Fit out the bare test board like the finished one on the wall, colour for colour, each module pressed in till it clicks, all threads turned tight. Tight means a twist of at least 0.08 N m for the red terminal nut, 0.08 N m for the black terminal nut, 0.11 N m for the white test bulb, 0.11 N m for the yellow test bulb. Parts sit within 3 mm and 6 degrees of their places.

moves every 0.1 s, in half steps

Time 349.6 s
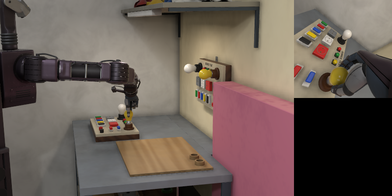C511 R478615751498600495501505600038t513508604i520560605m506559605r491536547l482535543e474555663

R499512496
R501512496500504500500
R502508498500518500500
R501504496500538500500t502512499m499493498
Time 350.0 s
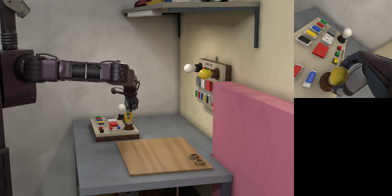C511 R478617751498600495506505600038t512509604i520560605m506559605r491536547l482535543e474556663

R503504495500564500500
R505504495500584500500
R503502495500598500500
R503502494500610500500
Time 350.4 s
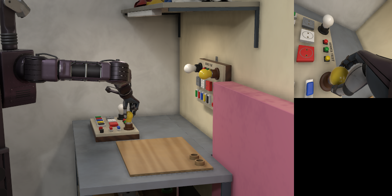C511 R478617750495600496557506582038t513509604i520560605m505559605r491536547l482535543e474555665

R503502494500614500500e483502569
R501502494500614500500e476478590
R499502494500614498500e466450606
R499504494498614498500
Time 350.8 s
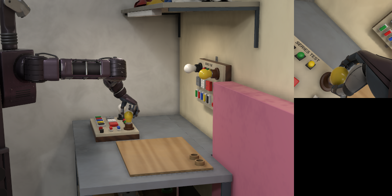C511 R479617749494600501599506516038t513509604i520559605m505559605r491536547l482535543e470551679

R499502494498588498500
R501500496500546498500e466464561
R501500496
hold
